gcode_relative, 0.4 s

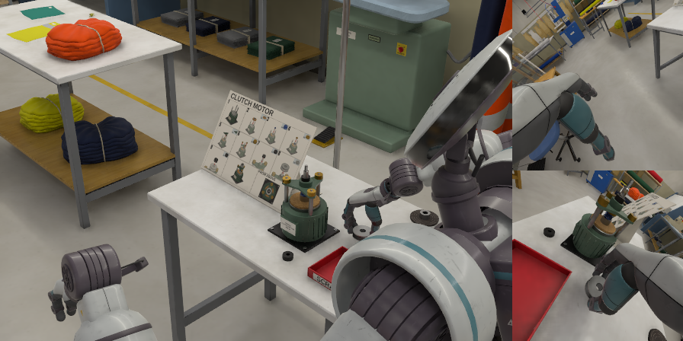R 620 -455 817, -1 -1 -100, 100 -1 -1, 49, tips 21 21 153, 34 89 155, 9 92 154. L 635 436 1001, 0 0 -100, -100 0 0, 119, tips 21 14 152, 30 -130 154, 6 -130 154. Base. Camera -319 856 1924, 63 -60 -49, -69 -73 0

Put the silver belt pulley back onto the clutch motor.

T1 G91 G1 X1.3 Y0.5 Z72.1 A0.0 B0.0 C0.0 S33.8
